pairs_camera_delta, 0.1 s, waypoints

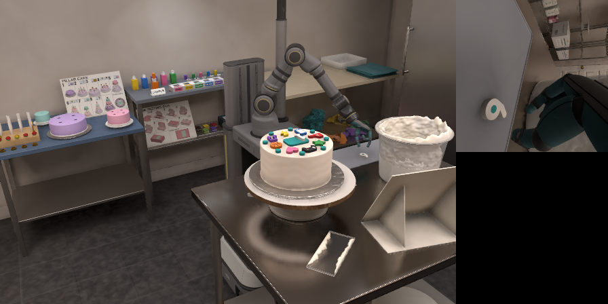R 619 -34 1988, -5 99 -13, 99 3 -15, 15, tips 13 20 104, 13 59 106, 5 36 62. Base. Camera 895, -4 -91 -42

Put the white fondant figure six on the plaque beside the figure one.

position x=+4 y=+2 z=+6 rotation rx=-0.3 ry=-1.1 rz=-0.9 grip=+1 thumb thumb_x=+0 thumb_y=+0 thumb_z=+0 index index_x=+0 index_y=+0 index_z=+0 middle middle_x=+0 middle_y=+0 middle_z=+0 | base forward=+0 left=+0 turn_left=+0.0
